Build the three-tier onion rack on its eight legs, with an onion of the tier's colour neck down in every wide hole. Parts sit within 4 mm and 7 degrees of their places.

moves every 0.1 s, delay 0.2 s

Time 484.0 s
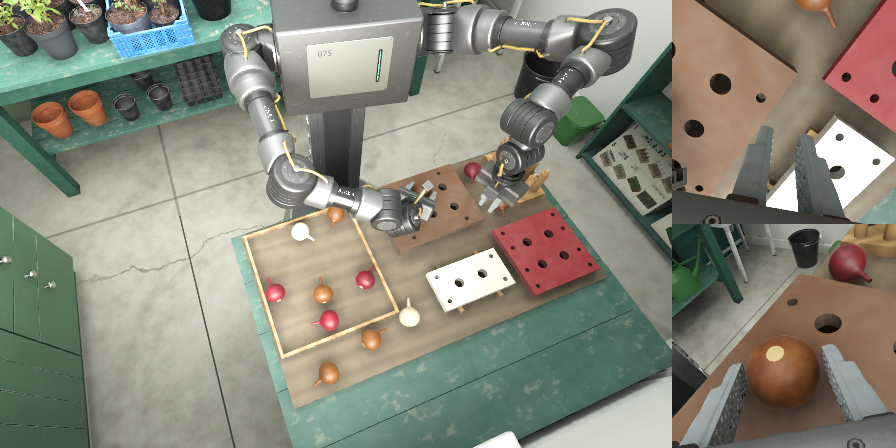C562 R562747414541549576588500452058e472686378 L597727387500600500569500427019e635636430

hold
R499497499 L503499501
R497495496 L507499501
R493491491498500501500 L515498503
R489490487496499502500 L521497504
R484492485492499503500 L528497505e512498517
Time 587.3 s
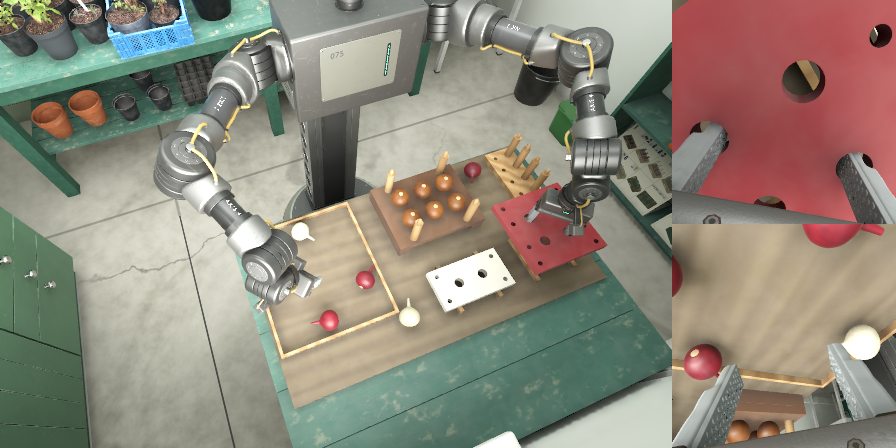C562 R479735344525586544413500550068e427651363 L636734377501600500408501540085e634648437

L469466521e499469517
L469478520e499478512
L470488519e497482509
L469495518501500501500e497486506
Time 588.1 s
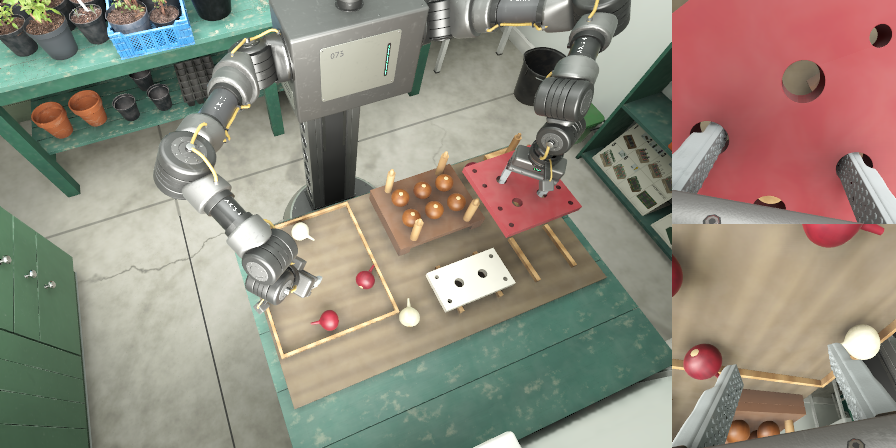C562 R479735344525586544413500550068e427651363 L614715392500600500408500540085e634628448

L467499513e493496495
L466499512e491496493
L466498510e490496491
L466498509e488496489
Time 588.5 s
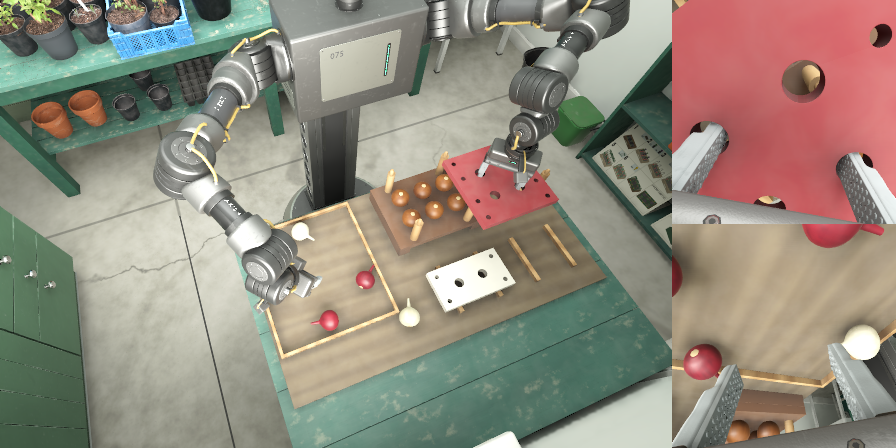C562 R479735344525586544413500550068e426651363 L600715398500600500408500540085e632627447

L466498508e486496488
L465499508e484496487
L464499506e481496486
L464502505e480499483
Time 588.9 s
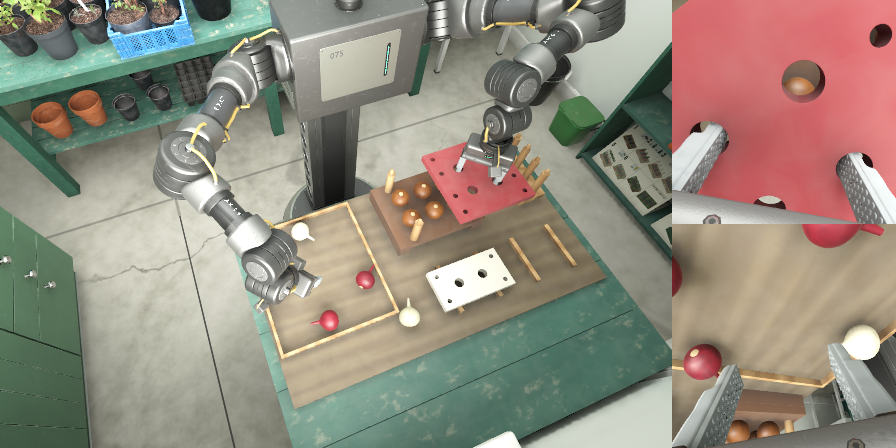C562 R479735344525586544413500550068e426651363 L587715401500600500408500540085e628625443

L465506504e479501482
L469513503e480506480
L474519502e483511480
L482517502e487511484
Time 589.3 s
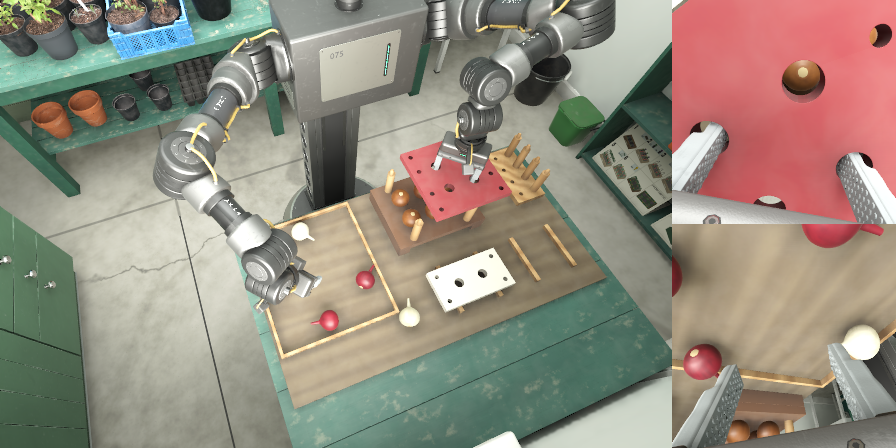C562 R479735344525586544413500550068e426651363 L572716403500600501408500540085e620625436

L488512501e492508490
Le496503496
L498501501
L500498501
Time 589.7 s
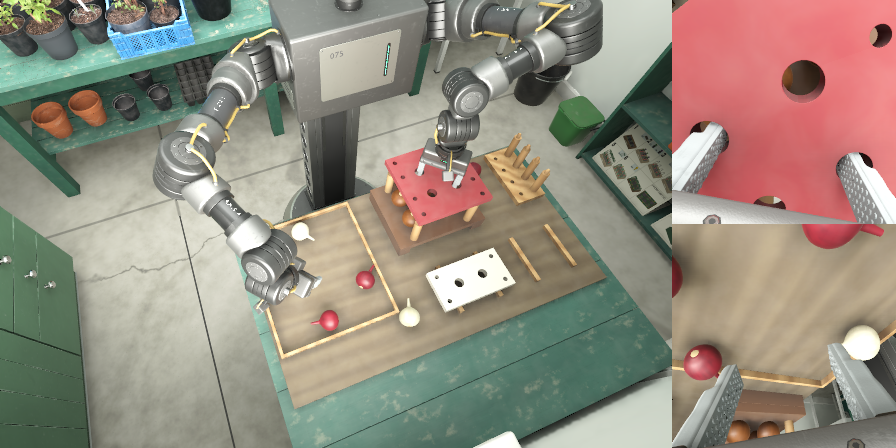C562 R479735344525586544413500550068e426651363 L564723404500600501408500540085e615629429

hold
hold
L500501501
L501504501
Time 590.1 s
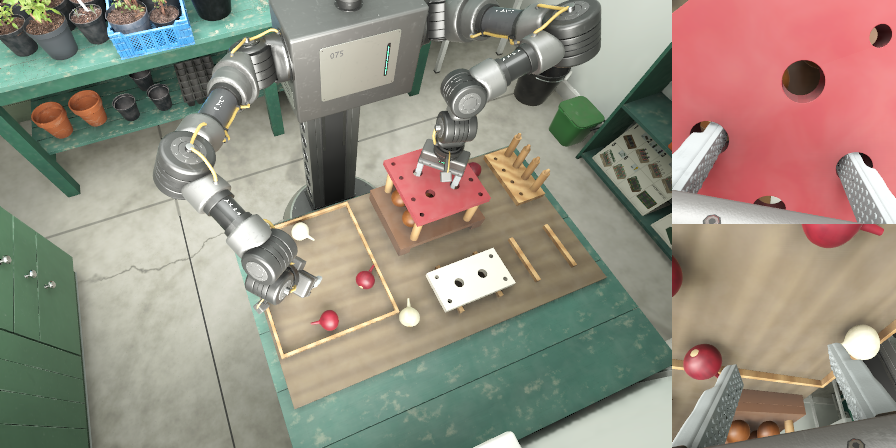C562 R479735344525586544413500550068e426651363 L564724404500600501408499540085e614629429

L501505501499500499500
L500505500
L500504500
hold
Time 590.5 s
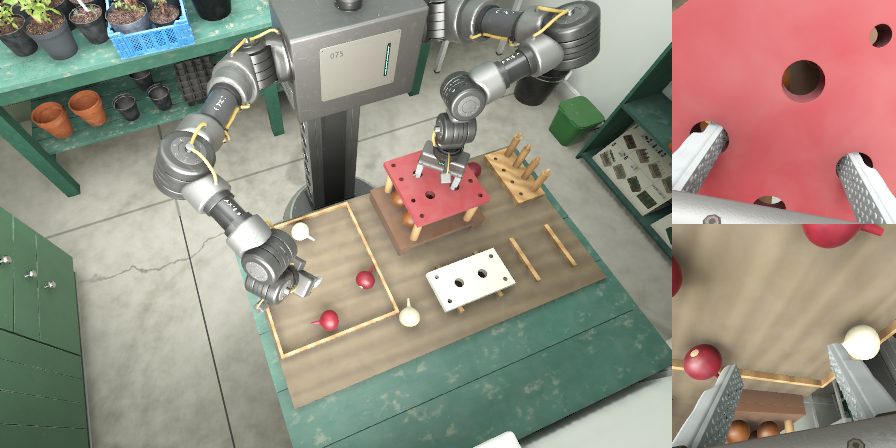C562 R479735344525586544413500550068e426651363 L564725404500600500408500540085e614630428

L500500500
hold
hold
L500503501
L500506501
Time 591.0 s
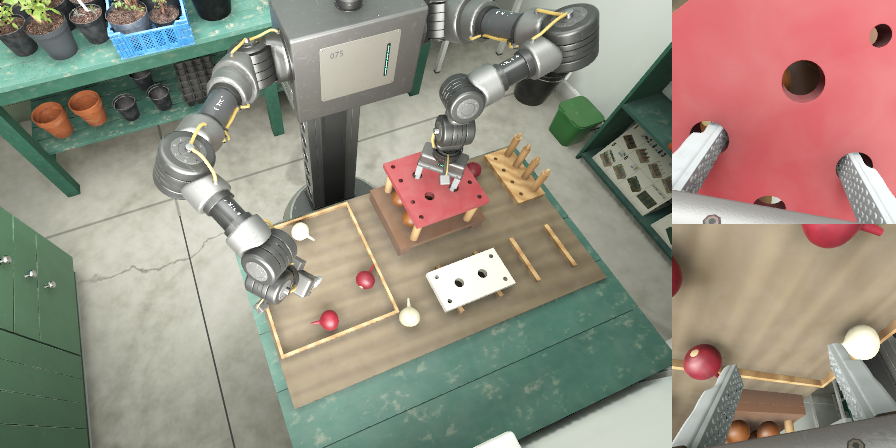C562 R479735344525586544413500550068e426651363 L564727404500600500408500540085e614631428

L500509501
L500510500
L501510500
L501509500
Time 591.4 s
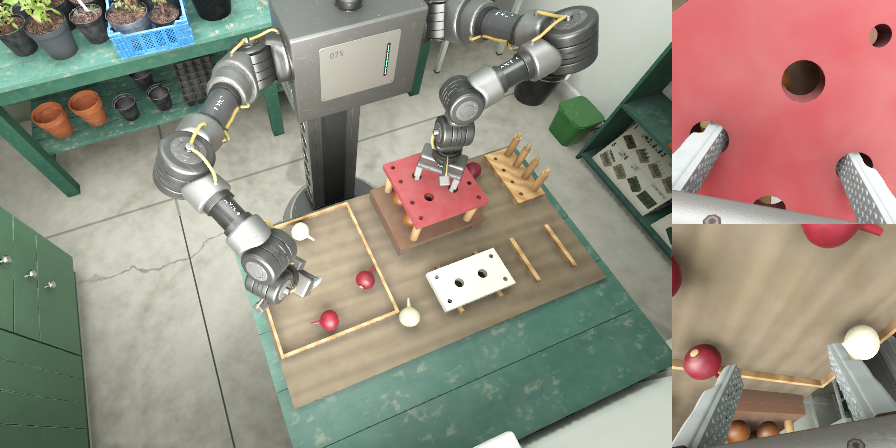C562 R478735344525586544413500550068e426651363 L564728404500600500408500540085e614633427

L501507500
hold
hold
hold
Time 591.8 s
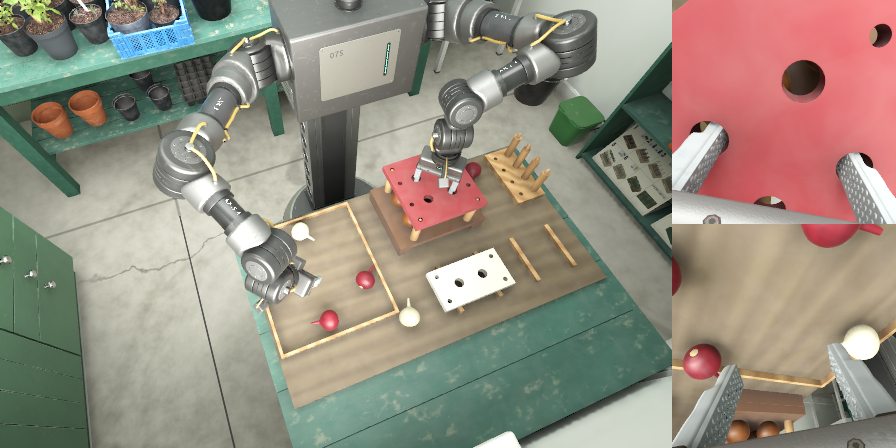C562 R478735344525586544413500550068e426651363 L564730404500600500408500540085e615634427

L501508501
hold
L501509501
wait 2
L500504500
L500501500500500500510
L500500500500500500507
hold
L500499500
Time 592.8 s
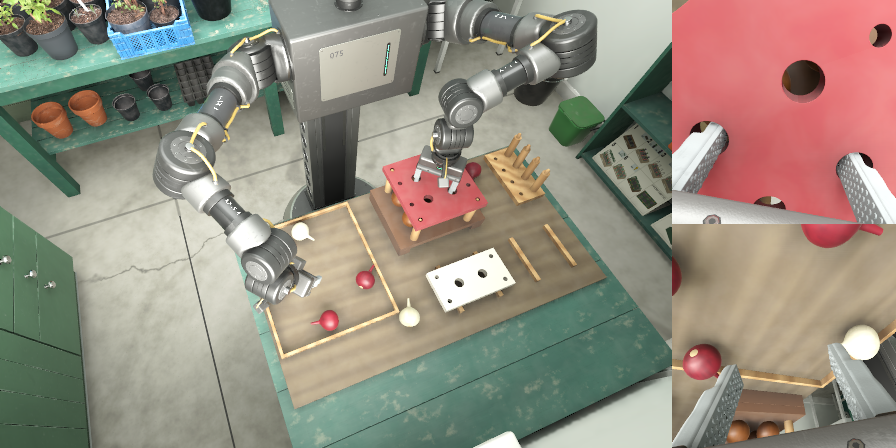C562 R478735344525586544413500550068e426651363 L564730404500600499408500540086e615634427

L500498500
L500495500
L500491500
L501482501
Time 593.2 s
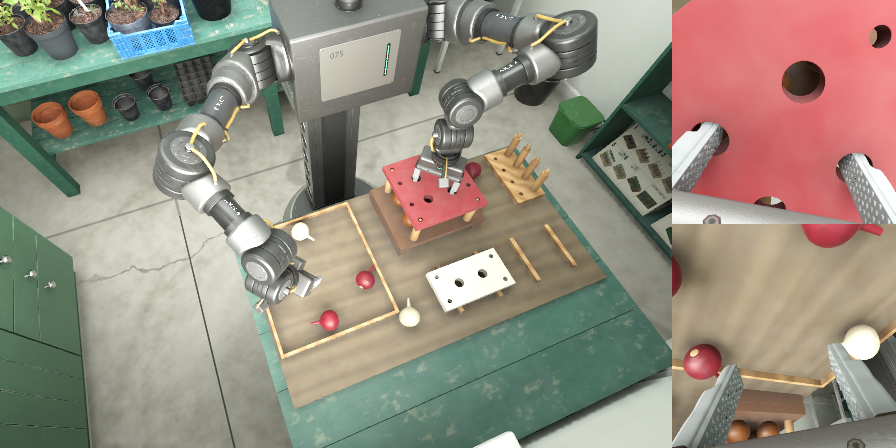C562 R478735344525586544413500550068e426651363 L564730404500600499408500540092e615634427

L502476502
L505476505500499500500e504480514
L510482509500498500500
L518490516501497500500
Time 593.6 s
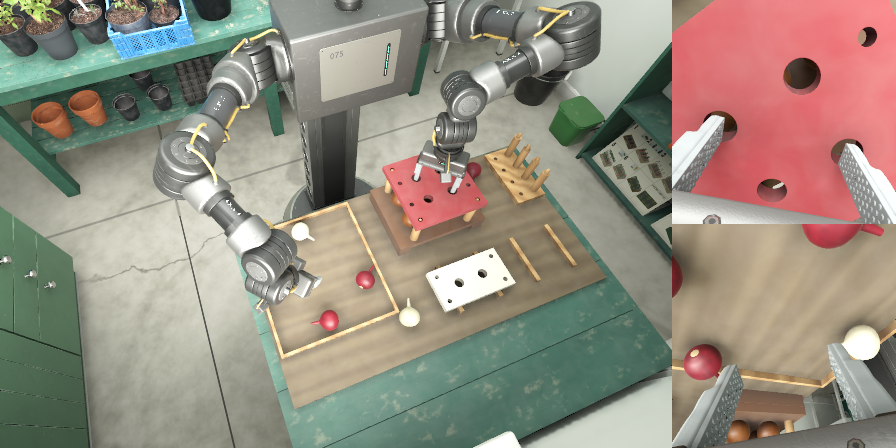C562 R479735344525586544413500550068e426651363 L564724404500600499408500540092e615630429

L525496521501496500500
L531500526500496500500
L535500529500495500477
L536500531500495500500
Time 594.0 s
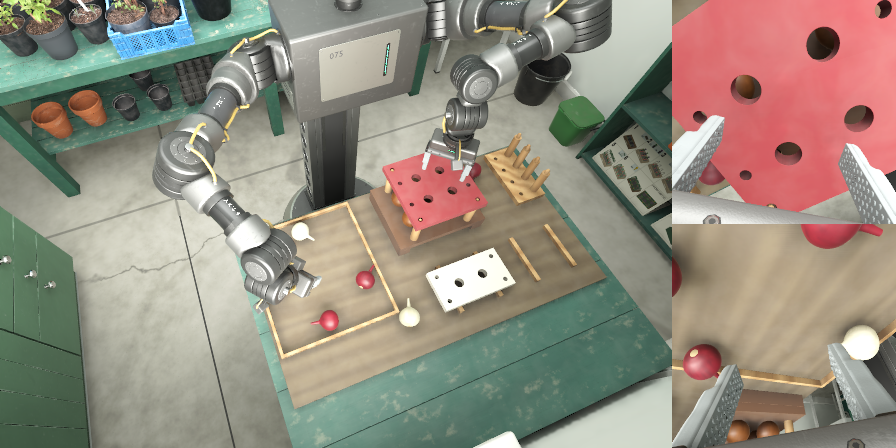C562 R478735344525586544413500550068e426651363 L570719409500600500407500536092e621626436

L535502531500495500500e531502535
L535507531500495499500
L535512531501495499500
L535522530501495500500
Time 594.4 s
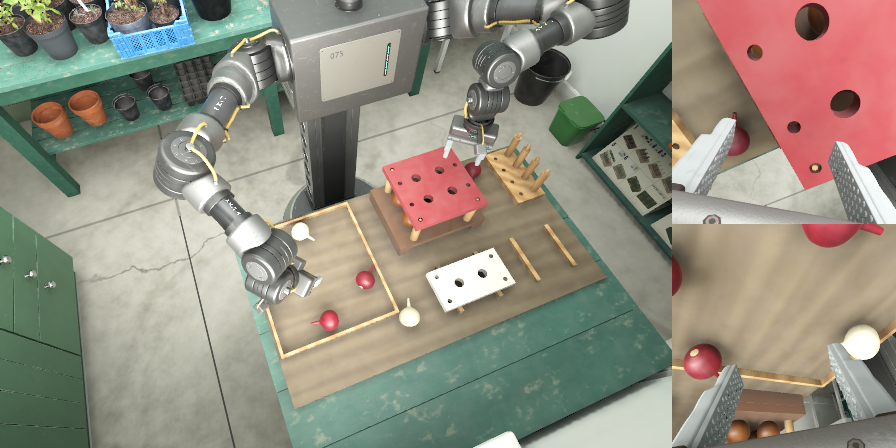C562 R479735344525586544413500550068e426651363 L584719421500600499405500530069e635627449

L533531529501495500500
L529539525500496500500
L522541519500497500500
L514538512e512529506
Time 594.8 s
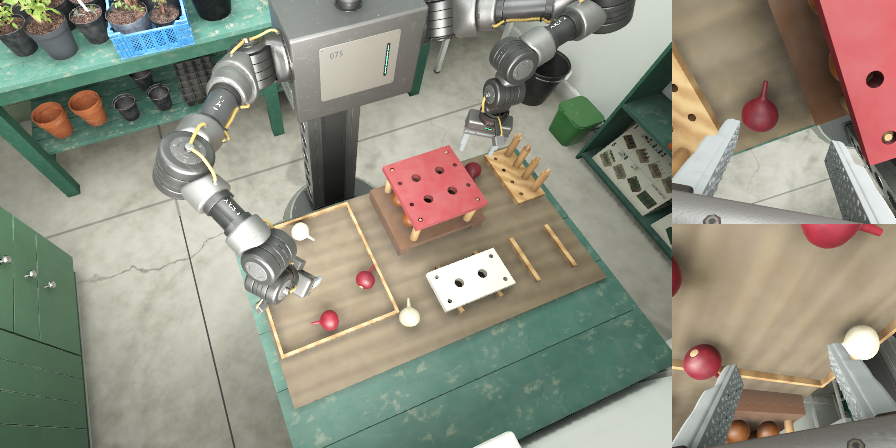C562 R478735344525586544414500550068e426651363 L598727433500600500403500523069e647635462

L507532506500499499500
L503523503
L500514501
L500506500
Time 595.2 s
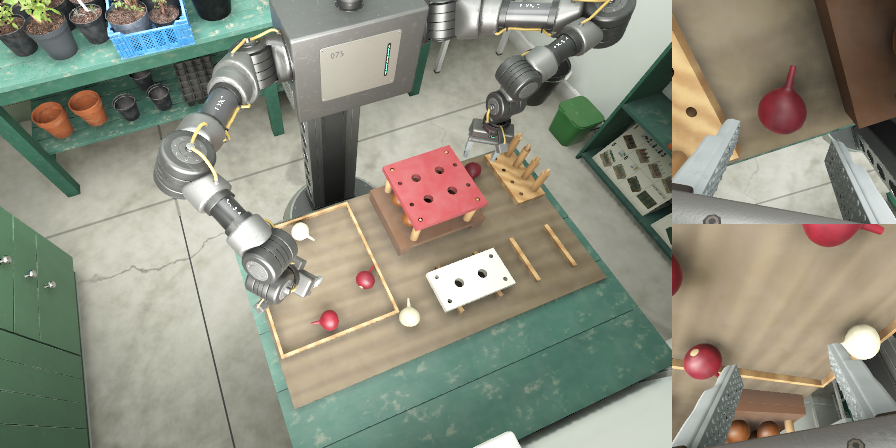C562 R479735344525586544413500550068e426651363 L604742439500600500402500520069e652647465

hold
hold
hold
L500508499
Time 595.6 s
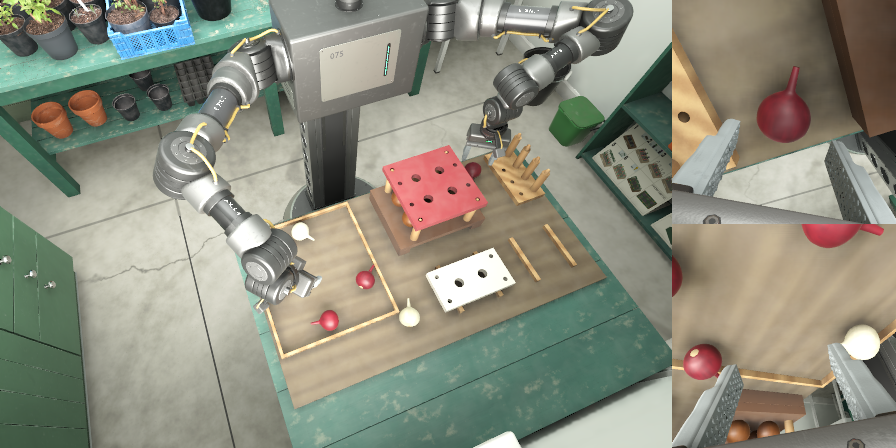C562 R479735344525586544413500550068e426651363 L605746439500600500402500520069e653650464

L500517499
L500523499500500501500
L501524499
L501521500
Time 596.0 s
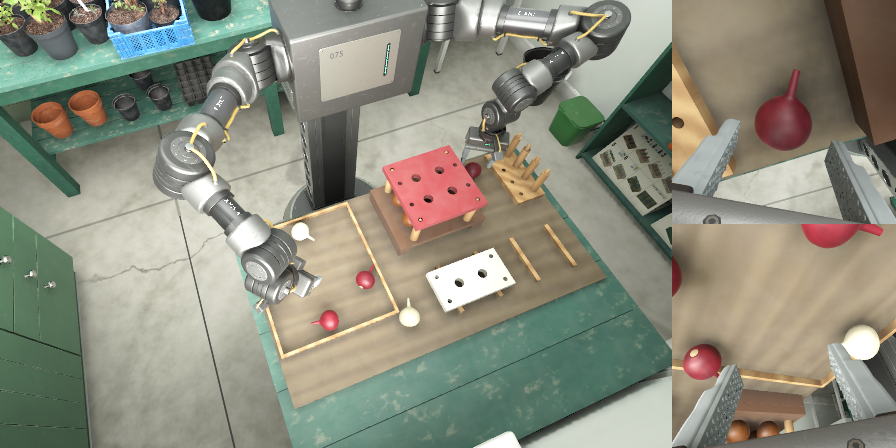C562 R478735344525586544413500550068e426651363 L605750439500600500402500520069e653653463

L500517501
L499511500
L499507500
hold
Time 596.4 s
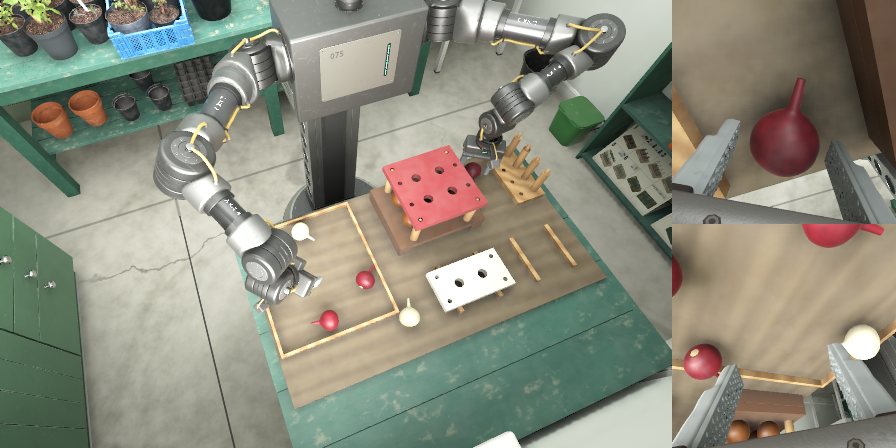C562 R479735344525586544413500550068e426651363 L605758439500600500402500520069e653660462

hold
hold
L500499500500500500476
hold
hold
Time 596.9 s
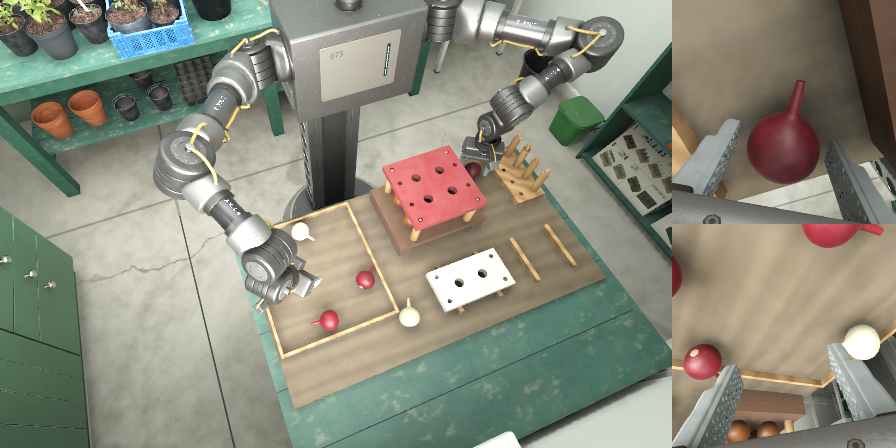C562 R479735344525586544413500550068e426651363 L605759439500600500402500520069e653661462

hold
hold
L500500500
L500500500500500500493
L500500500500500500504
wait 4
L500496500
L500490500
L499480499499498501500e499483505
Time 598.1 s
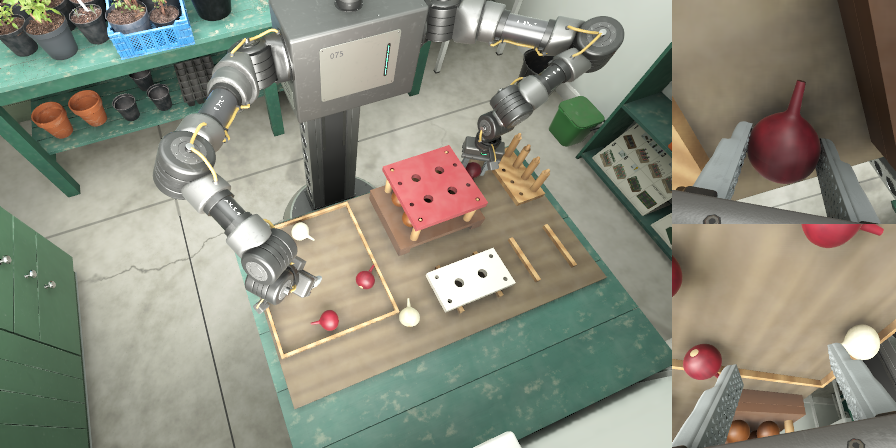C562 R479735344525586544413500550068e426651363 L605759439500600500402500520051e653661462

L497471498499496503500e501477511
L495461496498492505500e504472520
L494454493498489508500
L492450491498486510500
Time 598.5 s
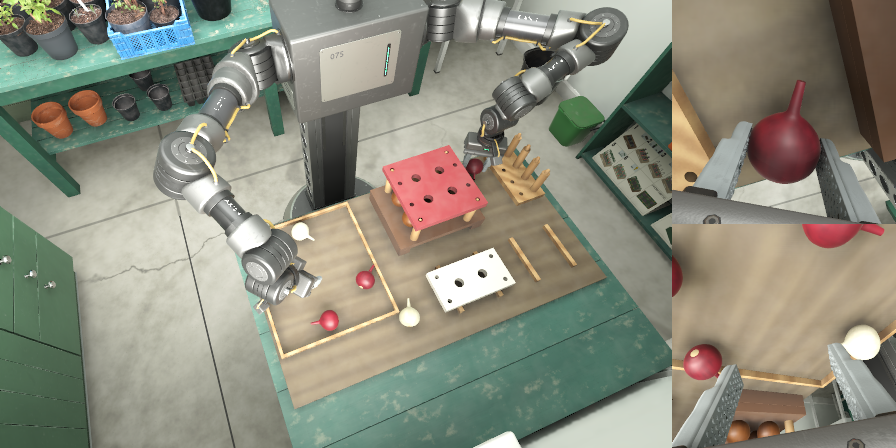C562 R479735344525586544413500550068e426651363 L604754438499600499402499518051e654655464

L491450489498484512500
L490451488498483513500
L490453488499483513500e504485530
L489459488499483514500e502489526
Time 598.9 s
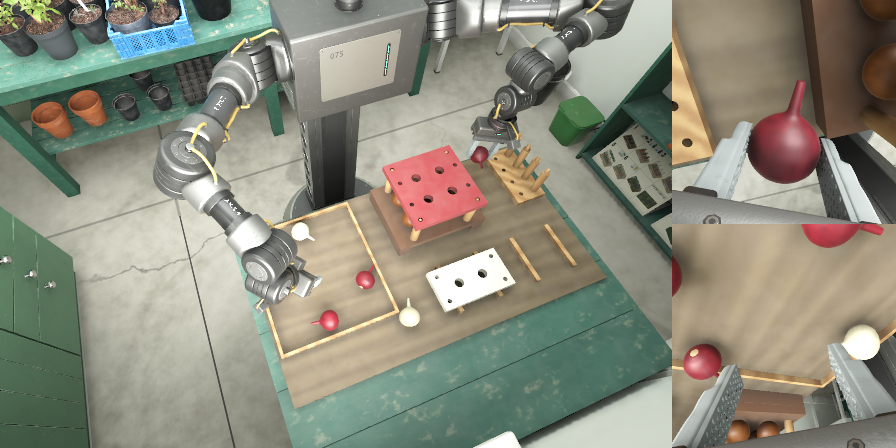C562 R479735344525586544413500550068e426651363 L601733435486599494401486500051e656646476

L490468488500483514500e503497521
L490479488501484514500
L490488487502484514500
L490495488502484515500
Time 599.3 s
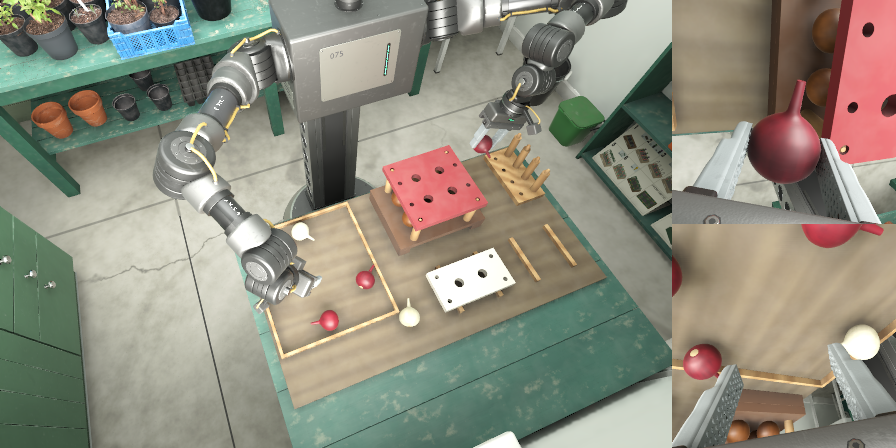C562 R479735344525586544413500550068e426651363 L598718431472595489407470480051e657642486

L490497488502484515500
L491498489503485515500
L491498489504485515500
L491498489504486516500
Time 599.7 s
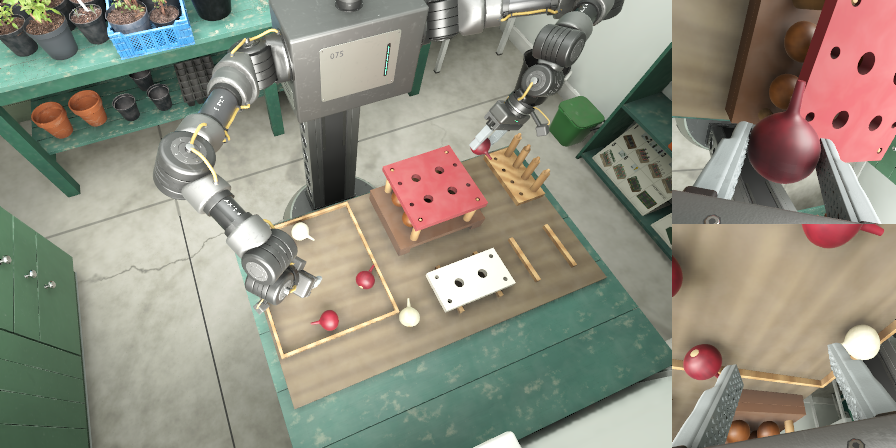C562 R479735344525586544413500550068e426651363 L593714425455588482423452458051e659646490

L490498488505486516500
L491498488505486516500
L491498488506487516500
L491497489506488516500
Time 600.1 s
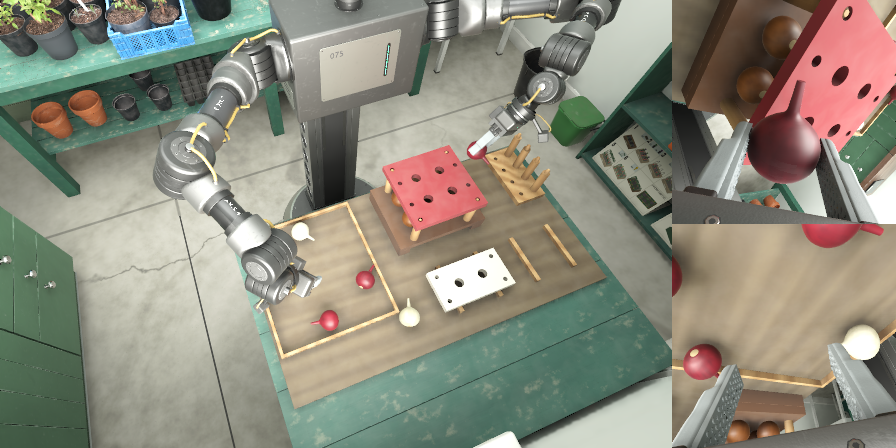C562 R479735344525586544413500550068e426651363 L590713421442578477444441441051e660652493

L491497489507488516500
L491497489508488517500
L491497489508489517500
L491497489508490517500e502510500
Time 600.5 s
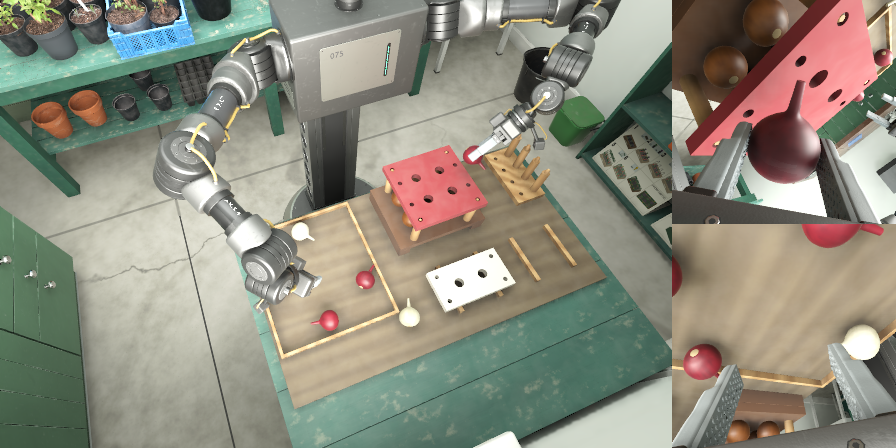C562 R479735344525586544413500550068e426651363 L586712416430566472469437428051e661657494

L491497489508491517500e501509498
L491497489509491518500
L492497489510492518500
L492497489510492518500
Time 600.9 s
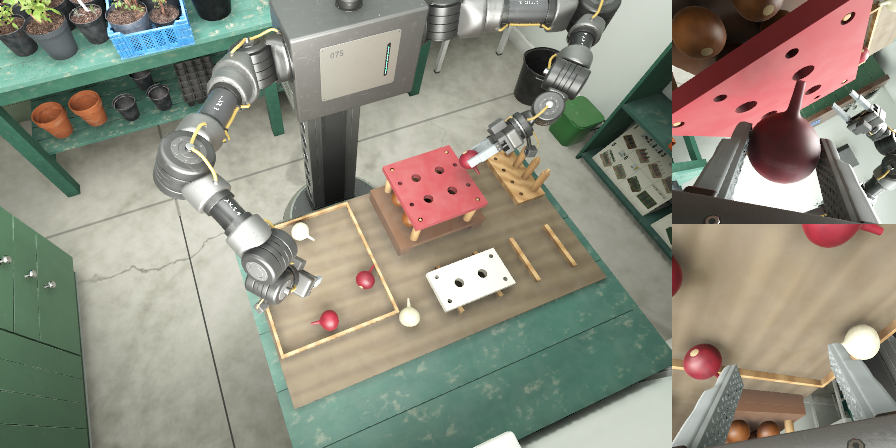C562 R479735344525586544413500550068e426651363 L583711412421552468494442419051e662662493

L492497489510493518500
L492497489510494518500
L492496489511495518500
L492496489511495518500
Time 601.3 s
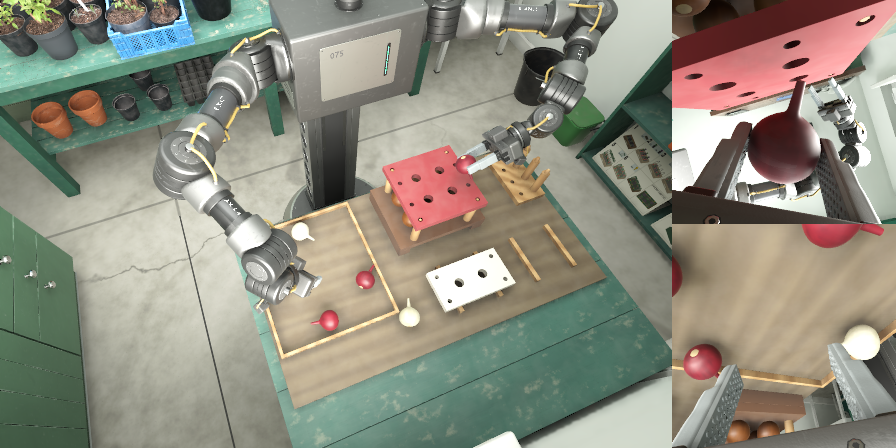C562 R479735344525586544413500550068e426651363 L579710407413536466516455412051e662667491

L492497489511496518500
L493498490511497518500
L493500490511497518500
L493504491509498516500
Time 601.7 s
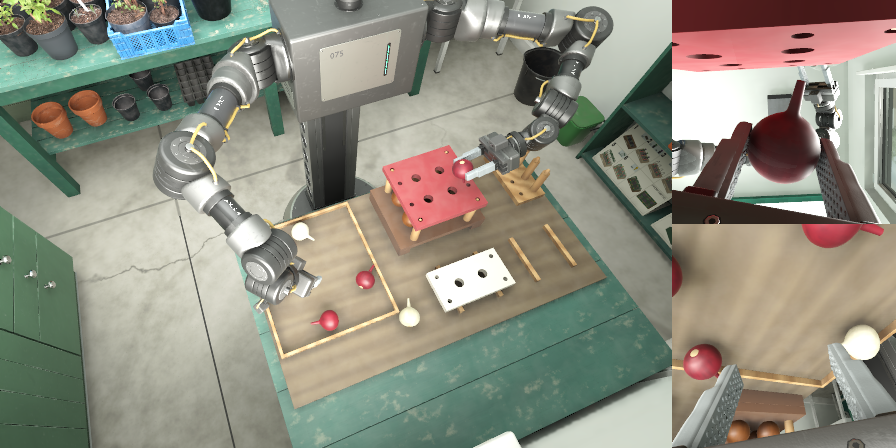C562 R479735344525586544413500550068e426651363 L576709403409519464531475408051e661673488

L495506492508499513500e496514487
L496505495506500509500e497509490
L498504497504500505500
L498502499501500503500
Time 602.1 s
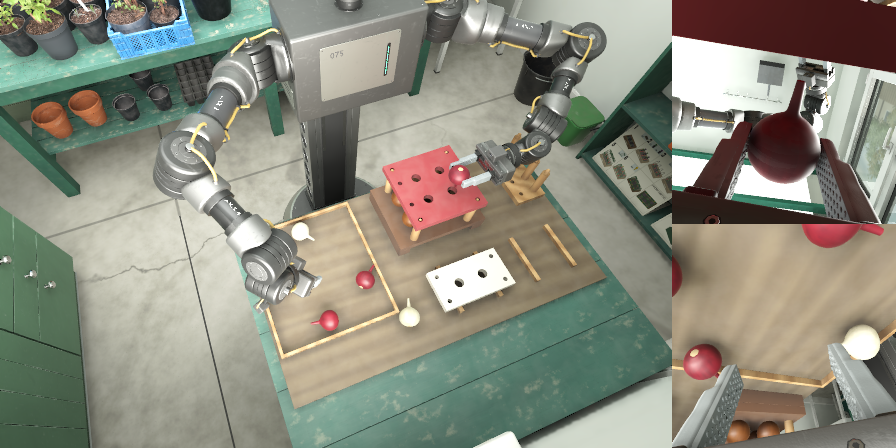C562 R479735344525586544413500550068e426651363 L574709399407505463536493407051e660681483

hold
hold
L501507501
L501515501
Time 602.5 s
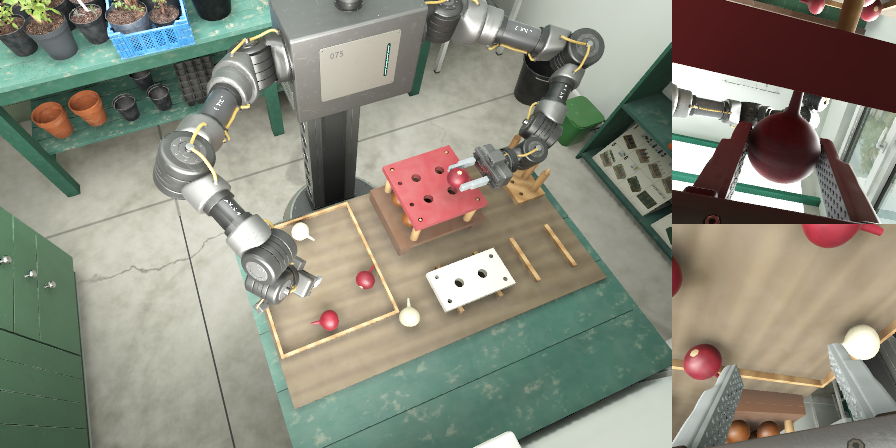C562 R479735344525586544413500550068e426651363 L573711398407500463537500407051e659683481

L501519501
L501518500500499500500
L501514500
L500510500
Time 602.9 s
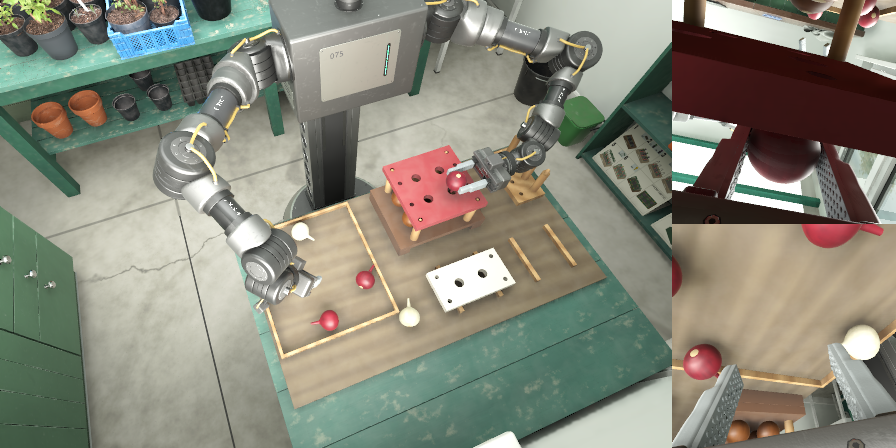C562 R479735344525586544413500550068e426651363 L574715398407500463537500407051e659685481

L499506500
L499503500500500500510
L500501500500500500507
hold
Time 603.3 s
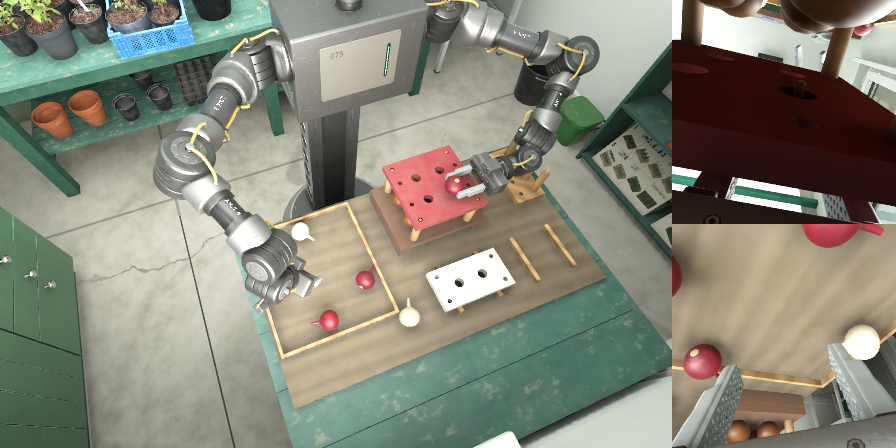C562 R479735344525586544413500550068e426651363 L574720398407500463537500407051e658687480

hold
hold
hold
R504499500 L504496503500500498500
R510498500 L509491505500500496500
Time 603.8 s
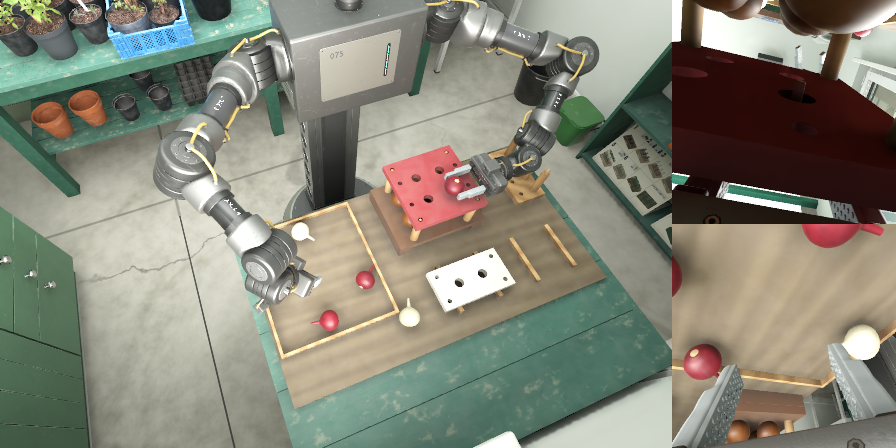C562 R479735344525586544413500550068e426651363 L574720398407500463537500407058e658687480

R520497500 L516484510501500492500
R529497499 L523480514501501488500
R538499498 L527482517501501484500
R545503498 L527489518501501482500
